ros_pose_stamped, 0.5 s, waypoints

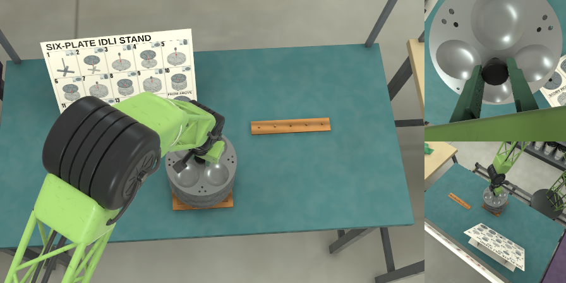R 841 97 194, 0 0 -100, -24 97 0, 34. Base. Camera 505 -193 1497, 28 21 -93, 62 -78 1
pose: {position: {x: 0.8406, y: 0.0970, z: 0.1941}, orientation: {x: 0.123, y: -0.992, z: 0.000, w: 0.000}}
gripper: {position: 0.0337}
base: {forward: 0.0000, left: 0.0000, turn_left: 0.000}

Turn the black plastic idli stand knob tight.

pose: {position: {x: 0.8406, y: 0.0970, z: 0.1941}, orientation: {x: -0.287, y: -0.958, z: 0.000, w: 0.000}}
gripper: {position: 0.0238}
